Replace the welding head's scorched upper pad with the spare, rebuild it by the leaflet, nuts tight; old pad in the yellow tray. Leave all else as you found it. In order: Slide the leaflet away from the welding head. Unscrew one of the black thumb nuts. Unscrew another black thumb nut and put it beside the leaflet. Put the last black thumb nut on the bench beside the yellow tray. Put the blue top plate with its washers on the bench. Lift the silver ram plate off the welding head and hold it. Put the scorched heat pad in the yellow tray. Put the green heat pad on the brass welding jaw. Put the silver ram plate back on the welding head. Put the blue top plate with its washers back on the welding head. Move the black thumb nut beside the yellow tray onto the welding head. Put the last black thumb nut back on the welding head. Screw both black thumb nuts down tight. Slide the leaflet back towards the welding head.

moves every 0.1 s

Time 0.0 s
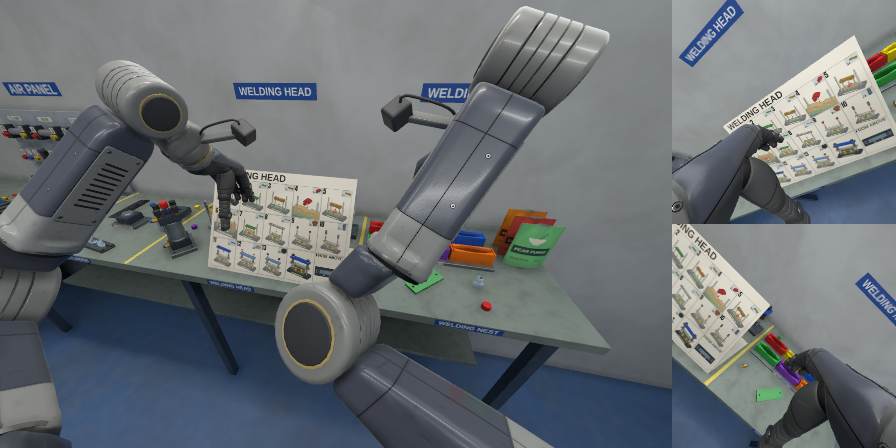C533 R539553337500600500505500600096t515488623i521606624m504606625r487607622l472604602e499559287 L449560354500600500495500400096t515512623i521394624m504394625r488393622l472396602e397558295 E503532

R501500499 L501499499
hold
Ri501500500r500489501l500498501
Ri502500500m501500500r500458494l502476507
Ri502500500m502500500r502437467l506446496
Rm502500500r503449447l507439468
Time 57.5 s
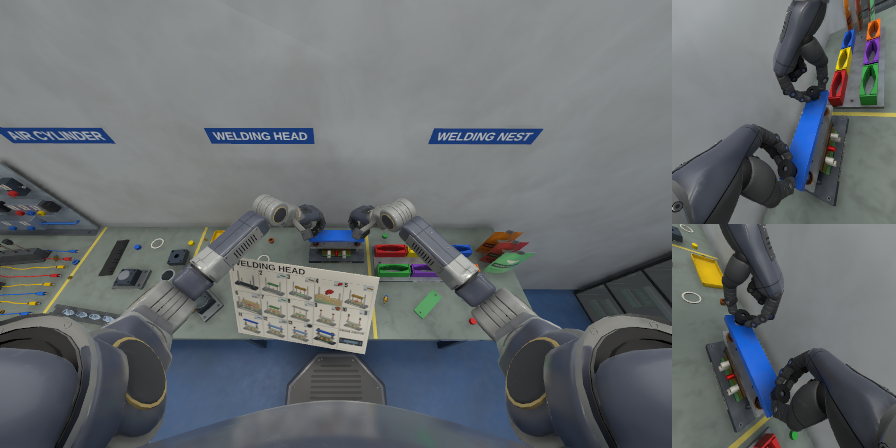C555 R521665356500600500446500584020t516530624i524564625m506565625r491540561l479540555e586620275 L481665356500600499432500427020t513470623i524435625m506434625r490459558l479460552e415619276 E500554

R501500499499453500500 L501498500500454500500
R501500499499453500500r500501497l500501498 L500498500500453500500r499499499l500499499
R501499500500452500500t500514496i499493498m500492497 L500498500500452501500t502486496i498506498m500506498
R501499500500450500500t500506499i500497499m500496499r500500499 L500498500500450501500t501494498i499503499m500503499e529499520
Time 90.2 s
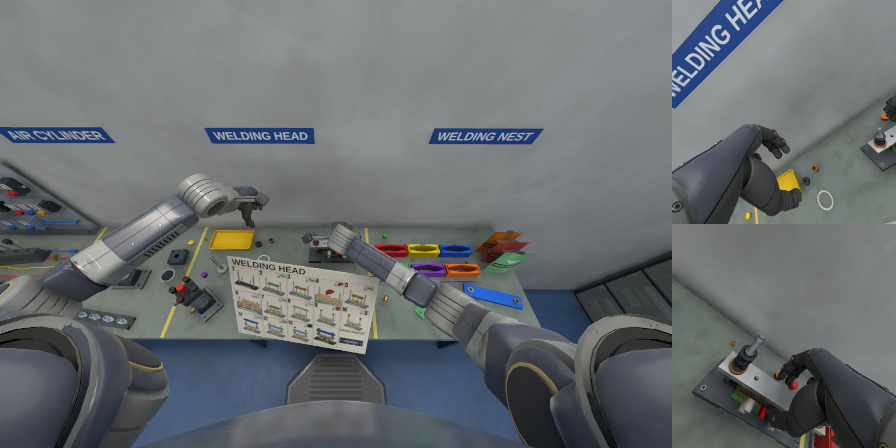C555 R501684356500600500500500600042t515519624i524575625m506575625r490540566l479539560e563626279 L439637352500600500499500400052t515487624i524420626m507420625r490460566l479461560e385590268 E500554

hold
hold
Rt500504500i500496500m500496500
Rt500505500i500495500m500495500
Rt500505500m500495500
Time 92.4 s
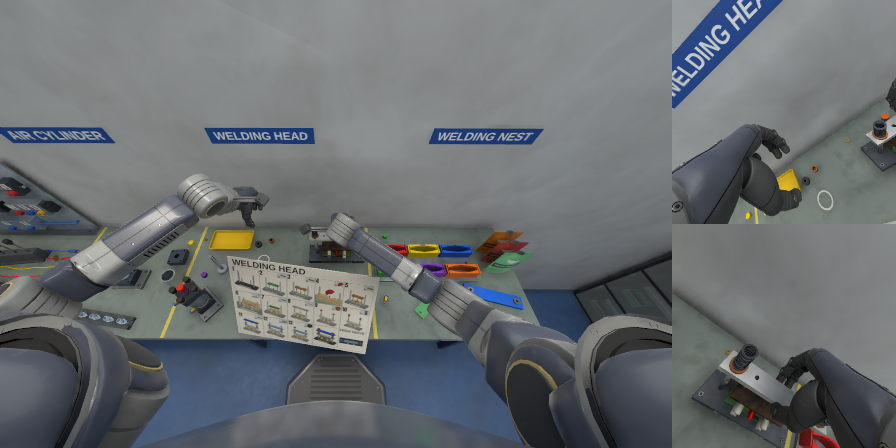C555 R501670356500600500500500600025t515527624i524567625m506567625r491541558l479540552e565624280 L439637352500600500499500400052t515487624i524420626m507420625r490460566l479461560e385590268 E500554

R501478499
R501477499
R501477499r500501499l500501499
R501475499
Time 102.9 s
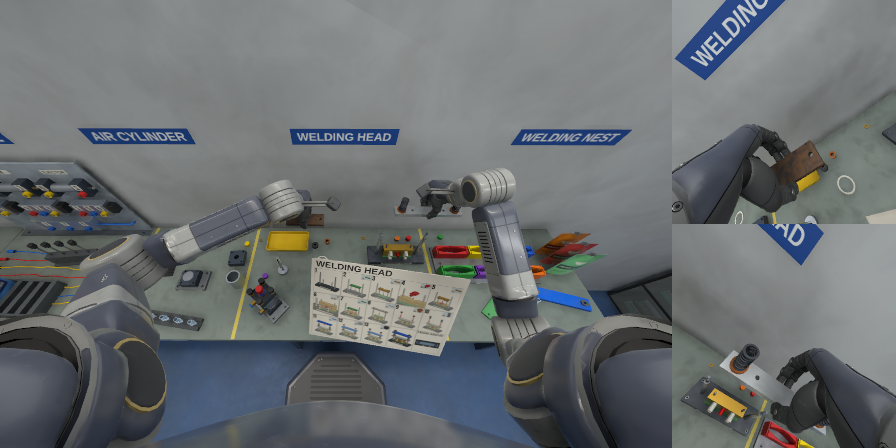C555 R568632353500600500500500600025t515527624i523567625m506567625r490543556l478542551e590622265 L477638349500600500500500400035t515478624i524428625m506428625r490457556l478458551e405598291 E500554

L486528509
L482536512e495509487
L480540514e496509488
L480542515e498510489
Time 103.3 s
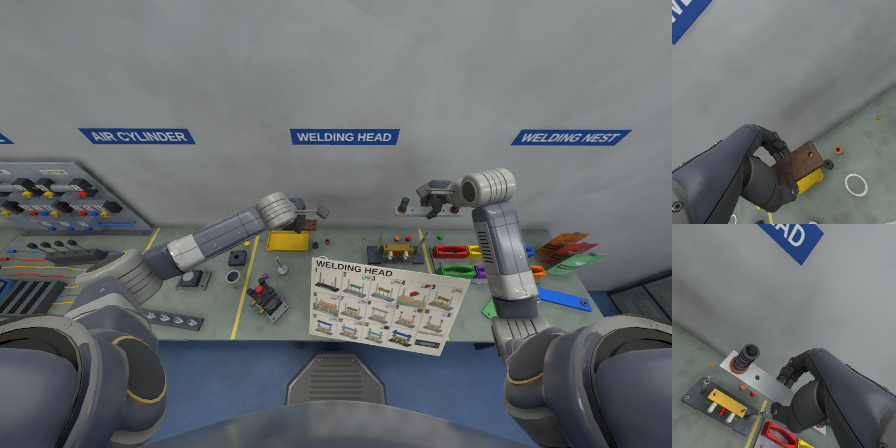C555 R568632353500600500500500600025t515527624i523567625m506567625r490543556l478542551e590623265 L471651354500600500500500400035t515478624i524428625m506428625r490457556l478458551e403602285 E500554

L480542515e501510491
L480541515e503509493
L480541514e505509495
L480541514t503479495i499512498e507508498
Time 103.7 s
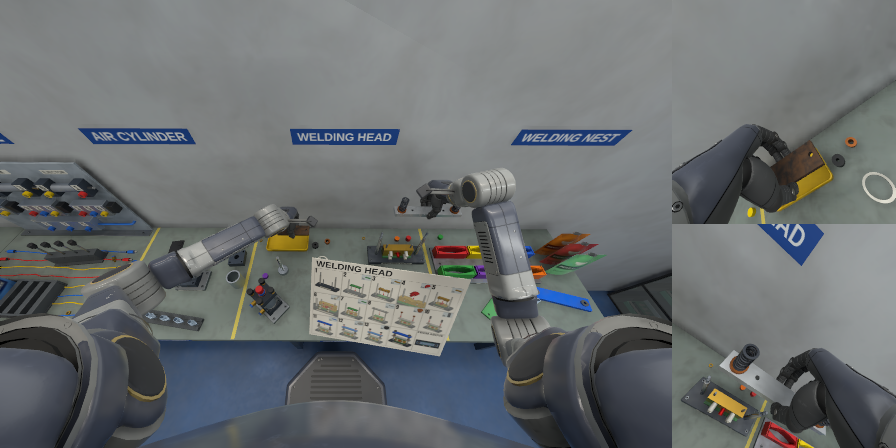C555 R568632353500600500500500600025t515527624i523567625m506567625r490543556l478542551e590622264 L461672362500600500500500400035t514478624i524428625m506428625r490457556l478458551e404607282 E500554

L480540514e509507501
L482537513e510506504
L485532511
L489522508
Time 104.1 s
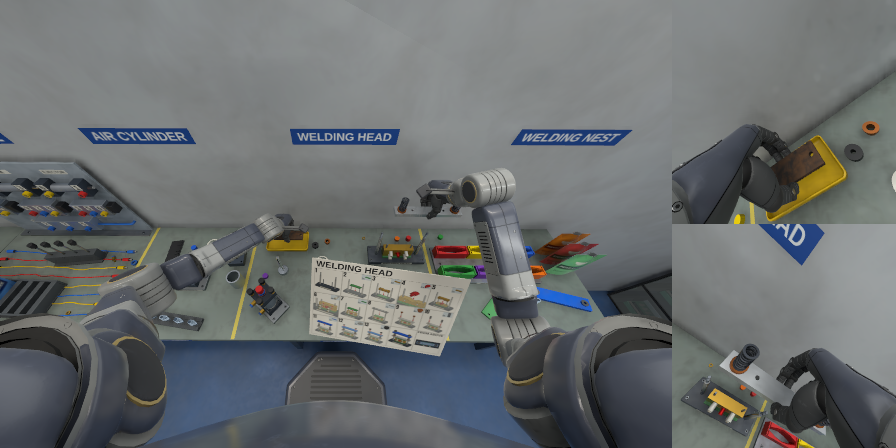C555 R568632353500600500500500600025t515527624i523567625m506567625r490543556l478542551e590622264 L453689368500600500500500400035t515478624i524429626m506428625r490457556l478458551e408609283 E500554

L493512504
L497504501
L500500499
Rt503520494m499489496
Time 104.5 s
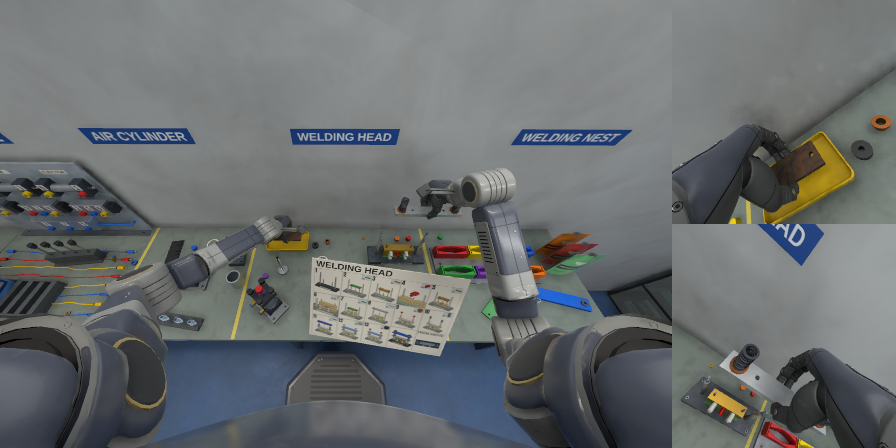C555 R568631353500600500500500600025t515527624i523567625m506567625r490543556l478542551e590622264 L452693370500600500500500400035t515478624i524429626m506428625r490457556l478458551e410610284 E500554

hold
L499500499
L498505499500500499500
L498510499
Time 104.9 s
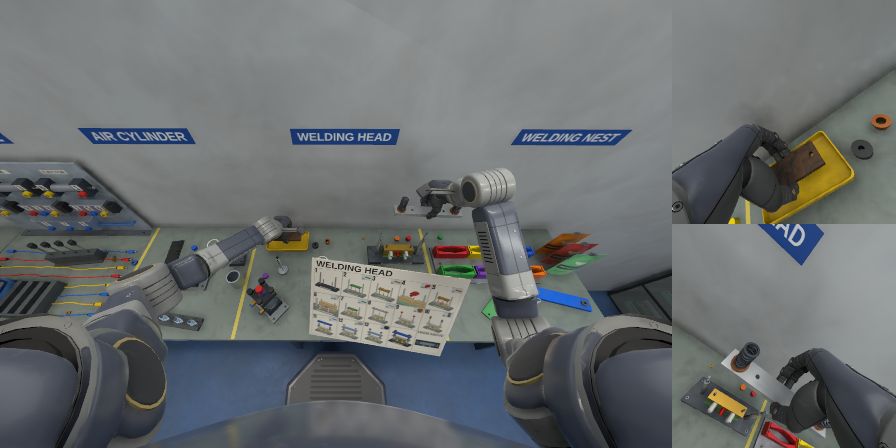C555 R568631353500600500500500600025t516527624i523567625m506566625r490543556l478542551e590622264 L452693370500600500500500400035t515478624i524429626m506428625r490457556l478458551e410610284 E500554

L498515499500500499500
L498517499500500499500
L499516498
L499513498
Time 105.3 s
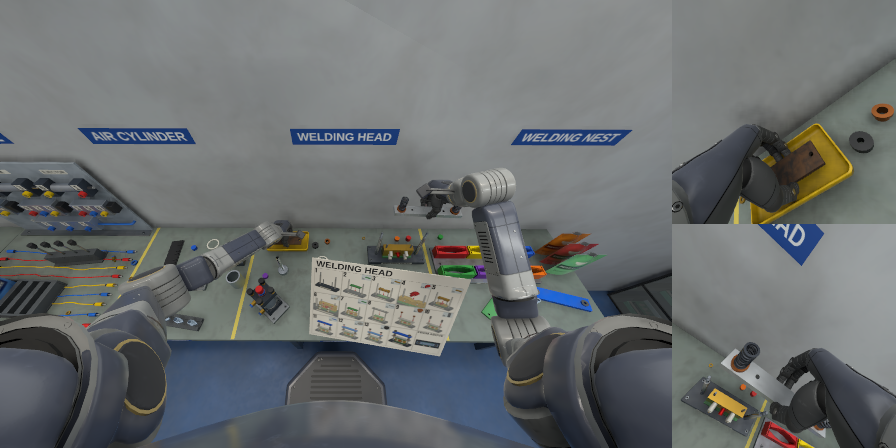C555 R568631353500600500500500600025t516527624i523567625m506566625r490543556l478542551e590622264 L451701370502600500500500400035t515478624i524429626m506428625r490457556l478458551e413612284 E500554

Rt501521494m500490496 L500508499
L500504499t501484497i499509498m500507498
Lt500495499i500503499m500502499
Lt500501500i500499500m500499500
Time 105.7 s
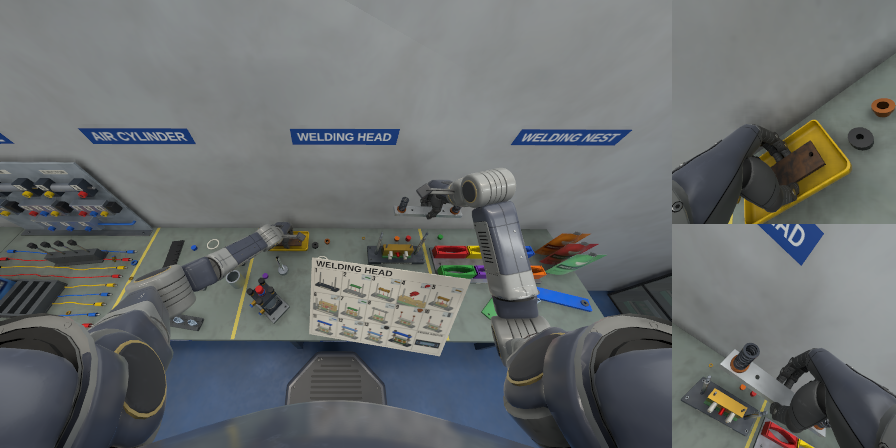C555 R568631353500600500500500600025t516527624i523567625m506566625r490543556l478542551e590622265 L451704370502600500500500400035t515479624i524429626m506428625r490457556l478458551e415613284 E500554

Lt500502500i500498500m500498500
Lt500503500i500497500m500496500
Lt500503500i500497500
Lt500504500i500497500m500495500
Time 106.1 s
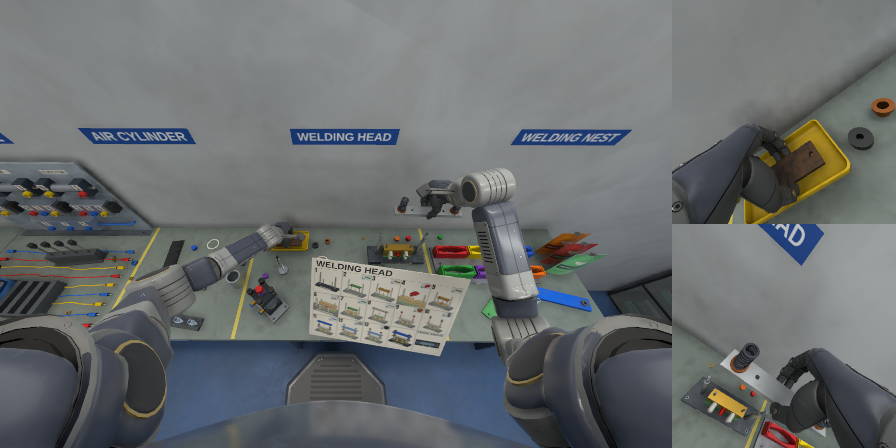C555 R568632353500600500500500600025t516527624i523567625m506566625r490543556l478542551e590622265 L451704370502600500500500400037t515479624i524426626m506428625r490457556l478458551e415613284 E500554

Lt500505500i500497500
Lm500494500
Rt500521494 Lt500506500m500493501
Lt500507500m500492501
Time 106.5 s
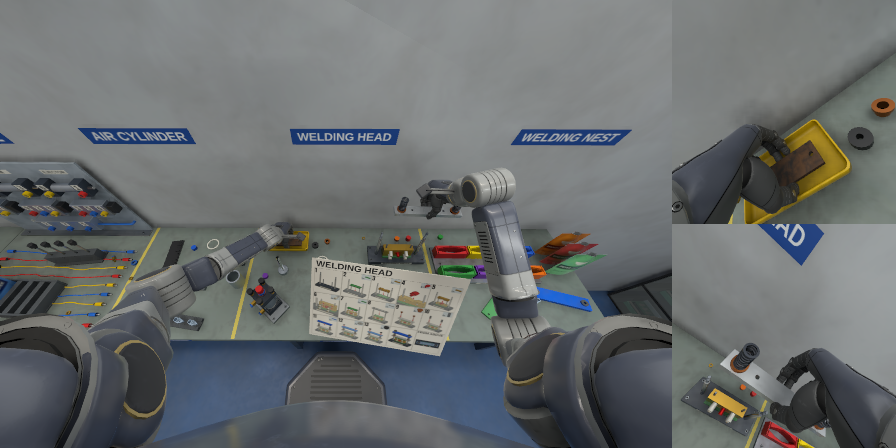C555 R568631353500600500500500600025t515527624i523567625m506566625r490543556l478542551e590622265 L451704370502600500500500400039t515479624i524423625m506428624r490457556l478458551e415613284 E500554

L499494499t500508500e496495503
L499487498m500491501
L499479498t500508501i500501500
L500472497t500501500i500499500m500502500r500500501l500500501
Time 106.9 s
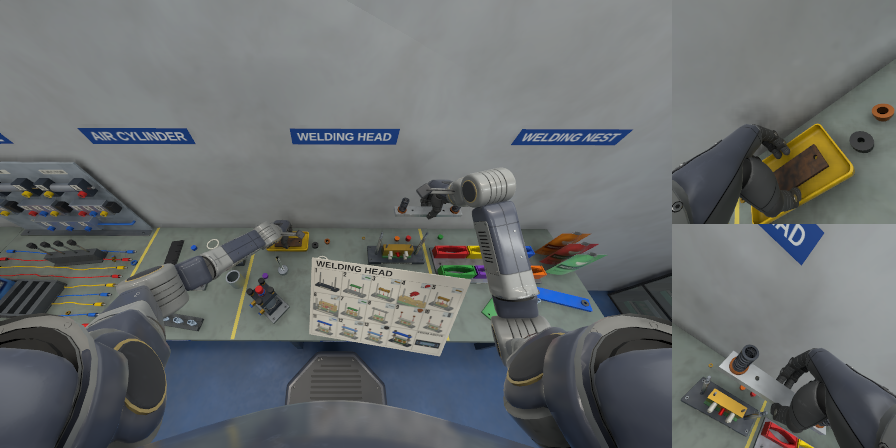C555 R568631353500600500500500600025t514527624i523566625m506566625r490543556l478542551e590622264 L451700369502600500500500400049t515486624i524423625m506420625r490457556l478458551e411611284 E500554

L500463492t500497500i500501500m500505500r500500503l500501504
L500455486t500495500r500501503l500501503e476487491
L499450483r500502506l501502505e475484490
L499449481r500501504l500500503e477483490
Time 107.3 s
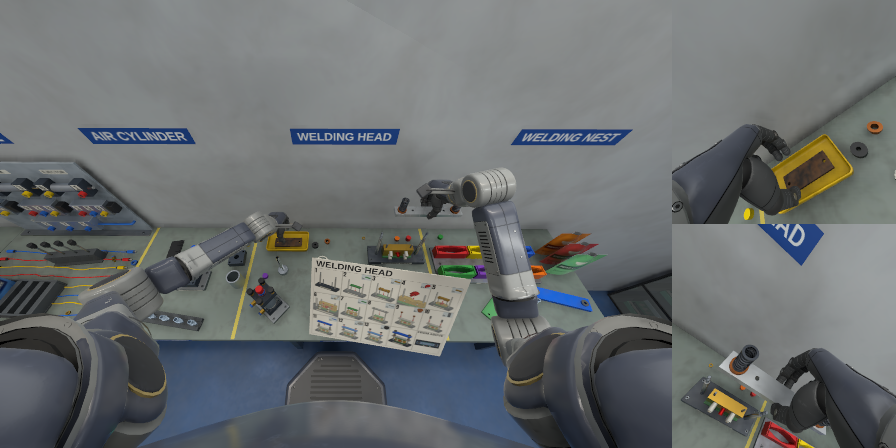C555 R568631353500600500500500600025t514527624i523566625m506566625r490543556l478542551e590622265 L451680365502600501500501400044t515483624i524424625m506424625r490459560l478460554e401607279 E500554

L500448481r500500504l500499503e479483492
L500449481r500500502l500500502e481482494
L500452482r500500502e484482496
L500457484r500500502e487483498
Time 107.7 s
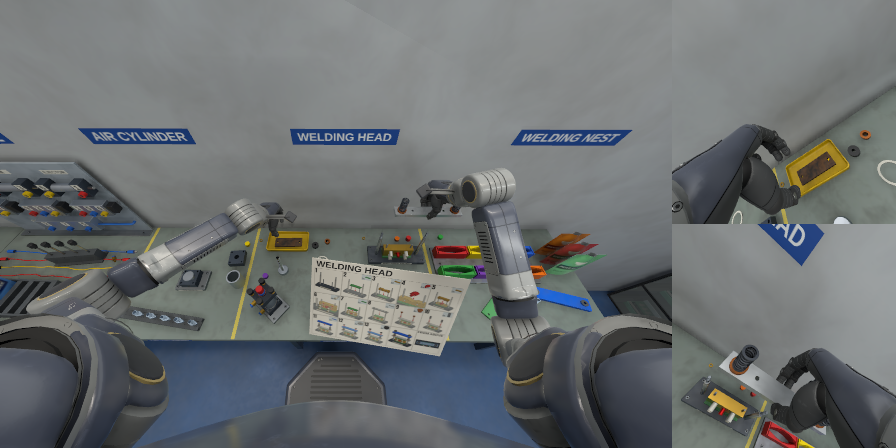C555 R568632353500600500500500600025t514527624i523566625m506566625r490543556l478542551e590622265 L451658357501600501500501400044t515483624i524424625m506424625r490459564l478460558e393600275 E500554

L500469488r500500502l501500501
L500481493l501500501
L500491497r500501501
Ll500501501
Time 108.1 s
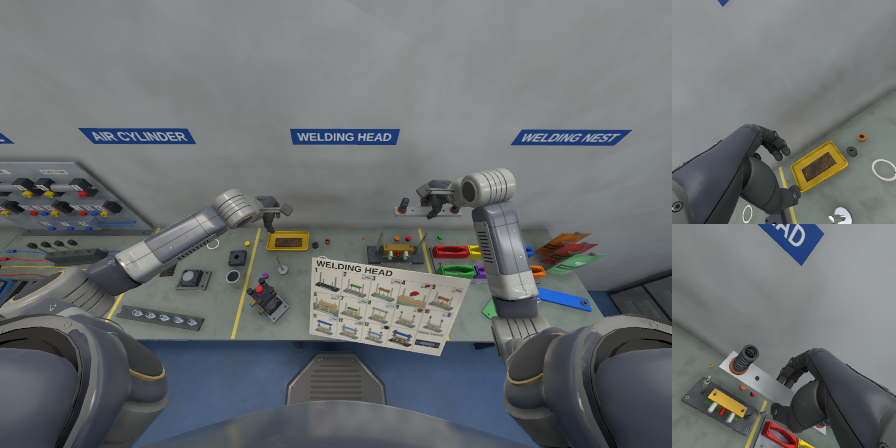C555 R568632353500600500500500600025t514527624i523566625m506566625r490543556l478542551e590622265 L451649354502600500500500400044t515483624i524424625m506424625r490459566l478460559e390596274 E500554

L500499499
Rt502521493i499490497
Ll501500500
B500497500
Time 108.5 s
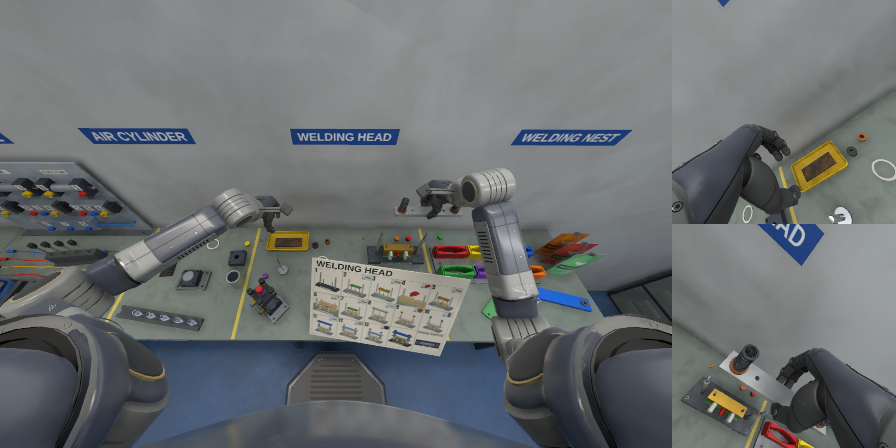C555 R568631353500600500500500600025t515527624i523566625m506566625r490543556l478542551e590622265 L451648354502600500500500400044t515483624i524424625m506424625r490460566l479461560e390596274 E500554

B499491500
B497483500
B496476500
B495470500
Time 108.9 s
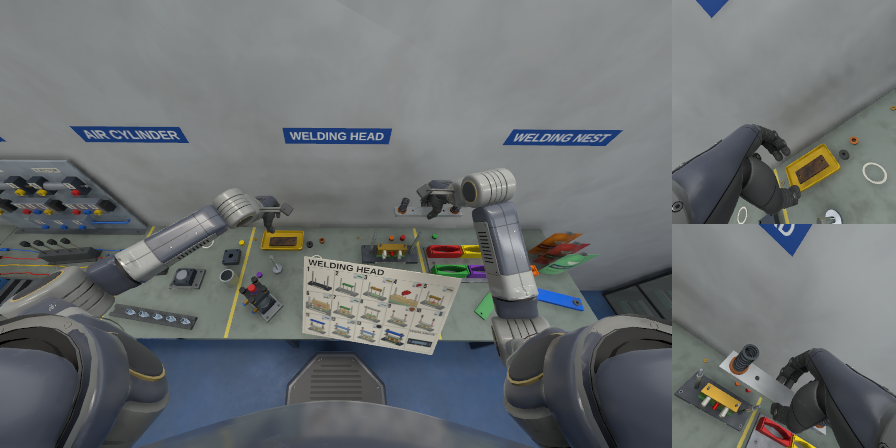C555 R569631353500600500500500600025t515527624i523566625m506566625r490543556l478542551e590622264 L451649354502600500500500400044t515483624i524424625m506424625r490460566l479461560e390596275 E500554

B495465500
B494459500
L500500499 B493454499
B492449499
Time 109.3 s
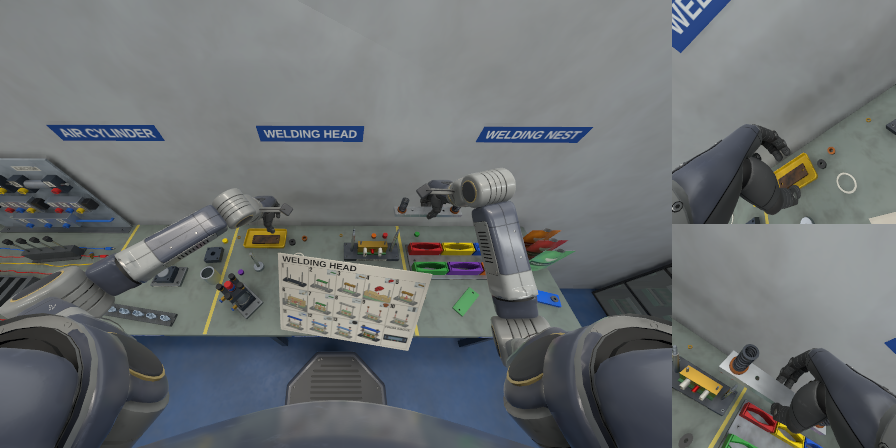C555 R569631353500600500500500600025t515527624i523566625m506566625r490543556l478542551e588622265 L451649354502600500500500400044t515483624i524424625m506424625r490460566l479461560e388596275 E500554

B491445500
B491442500
B491439499
B490436499
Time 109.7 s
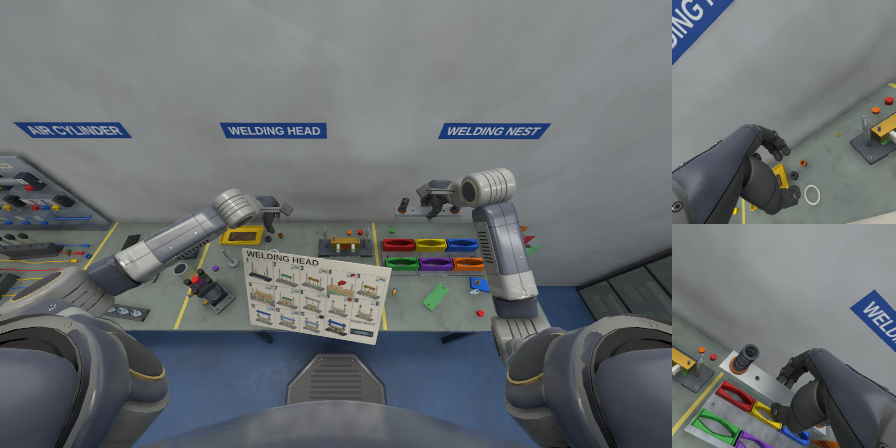C555 R569631353500600500500500600025t515527624i523566625m506566625r490543556l478542551e590622265 L451648354502600500500500400044t515483624i524424625m506424625r490460566l479461560e390596275 E500554

B490434500
B490434500
Rt503521494 B490434500
B489434499
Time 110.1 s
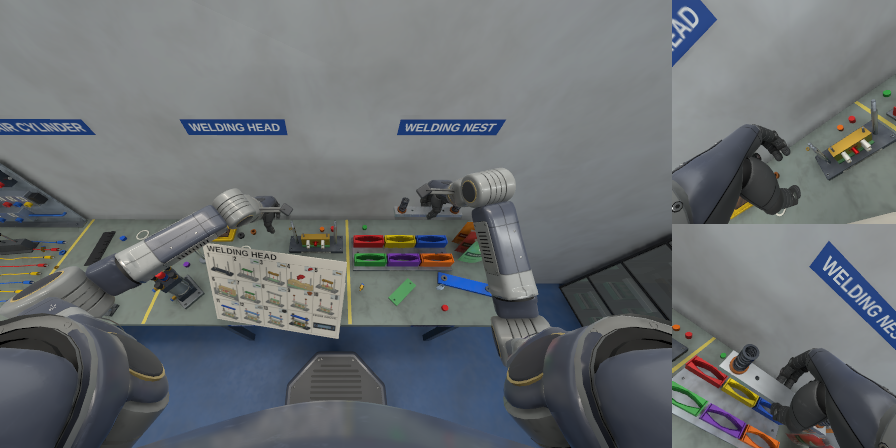C555 R568632353500600500500500600025t515527624i523566625m506566625r490543556l478542551e586622265 L451649354502600500500500400044t515483624i524424625m506424625r490460566l479461560e386596275 E500554

B490434499
B490436500
B491439500
B491443500
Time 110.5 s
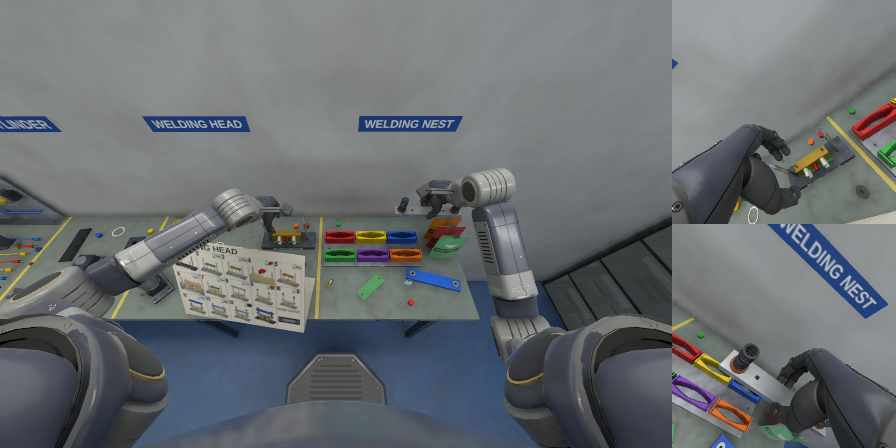C555 R568632353500600500500500600025t515527624i523566625m506566625r490543556l478542551e586622265 L450648354501600500500500400044t515483624i524424625m506424625r490460566l479461560e386596275 E500554

B492446499
B492450500
B493455500
B494460500
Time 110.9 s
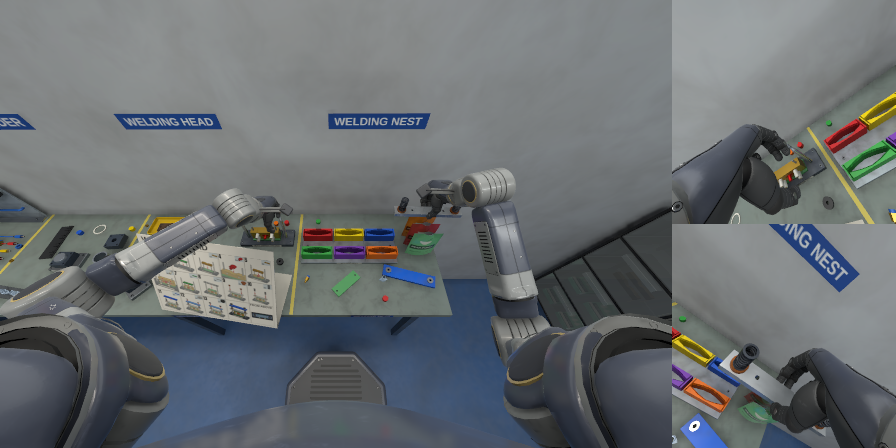C555 R568632353500600500500500600025t515527624i523566625m506566625r490543556l478542551e587622265 L450648354501600500500500400044t515483624i524424625m506424625r490460566l479461560e387596275 E500554

B495466499
B495472500
B496478500
B498484500
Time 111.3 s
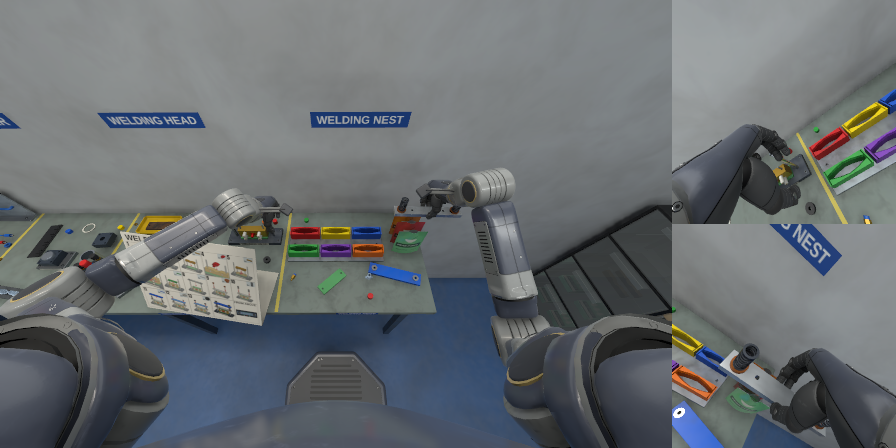C555 R568632353500600500500500600025t515527624i523566625m506566625r490543556l478542551e589622265 L450648354501600500500500400044t515483624i524424625m506424625r490460566l479461560e389596274 E500554

B499491500
hold
hold
hold
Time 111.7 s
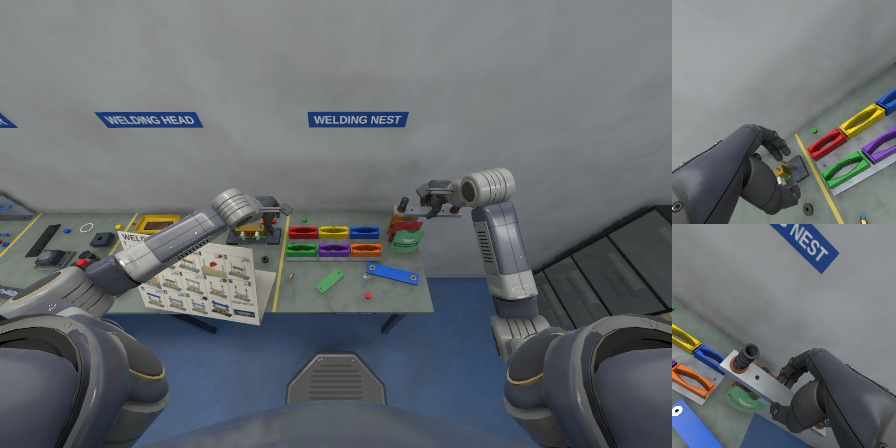C555 R568632353500600500500500600025t515527624i523566625m506566625r490543556l478542551e590622265 L450649354502600500500500400044t515483624i524424625m506424625r490460566l479461560e390596274 E500554

hold
hold
hold
Li500499500
